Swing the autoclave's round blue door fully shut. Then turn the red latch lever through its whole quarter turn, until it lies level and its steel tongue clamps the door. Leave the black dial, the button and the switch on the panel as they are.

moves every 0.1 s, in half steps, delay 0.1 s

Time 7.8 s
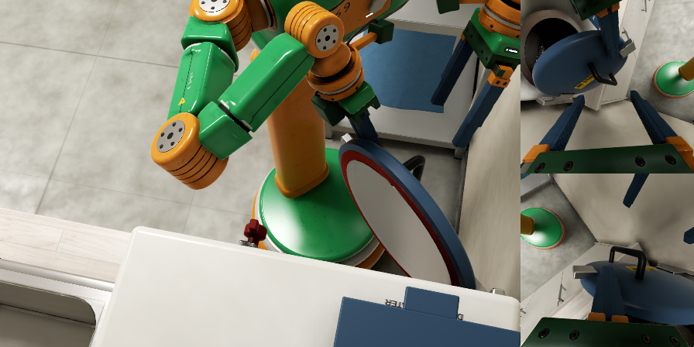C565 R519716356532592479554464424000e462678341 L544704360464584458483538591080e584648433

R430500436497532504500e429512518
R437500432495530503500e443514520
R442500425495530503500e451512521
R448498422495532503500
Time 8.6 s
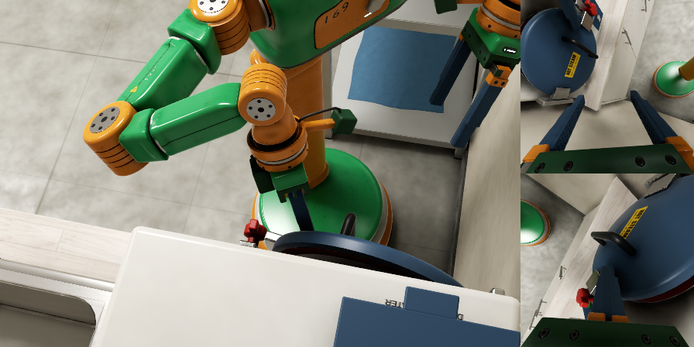C565 R497716326516592464520461410000e440681348 L544704360465584458483538591080e583648433

R484500453
R486500458
R491502477
R492502483
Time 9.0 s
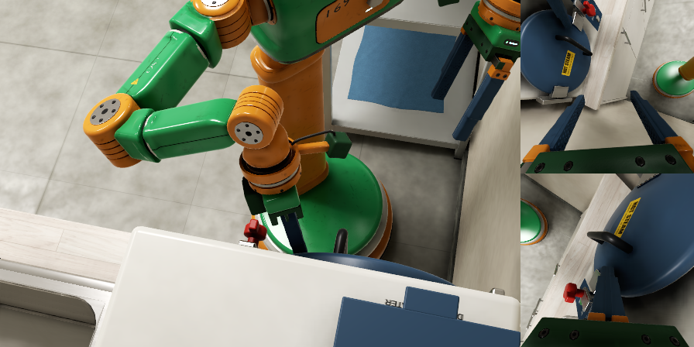C565 R495715320516592464519461410000e439682349 L545703363464583458483539591080e584648432

R494502487
L495502491
hold
L497502495
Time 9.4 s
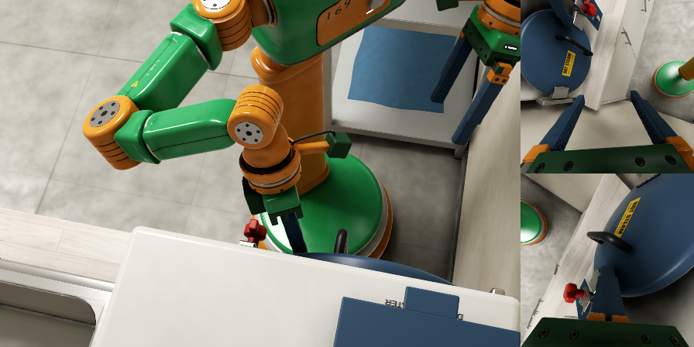C565 R495715320516592464519461410000e439682349 L544703361464584458483538591080e583648432

R491502491
R479494519503498496500
R462486551509494493500
R438484568514492490500
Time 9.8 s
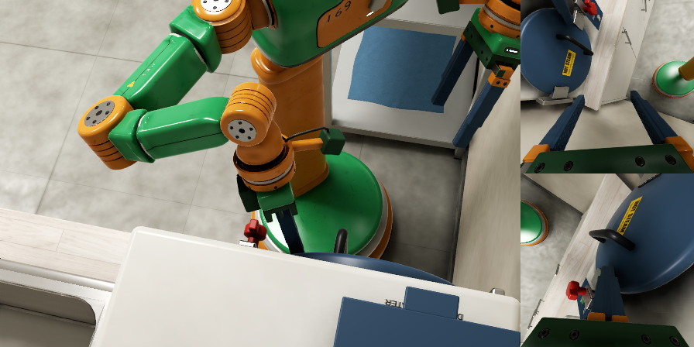C565 R493715322518592465519462409000e437682350 L544704360464584459483538591080e583648432

R418488565518490488500
R410510548520488487500 L501498510
R419534527520488489500
R450546509515490492500 L502500500
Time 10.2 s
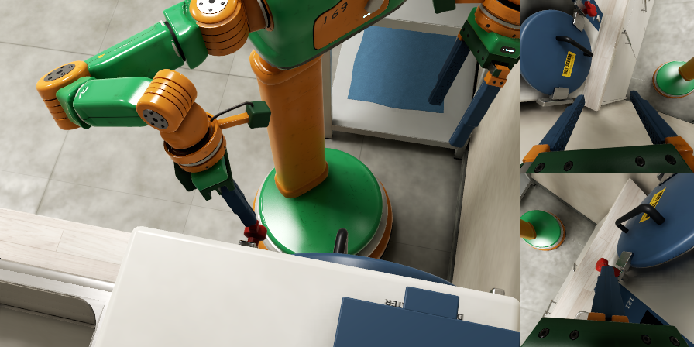C565 R474716334530593480524472407000e419684372 L543703361465584458483538591080e584649433

R484546502511494495500e486510524
R500530500506498499500
hold
hold
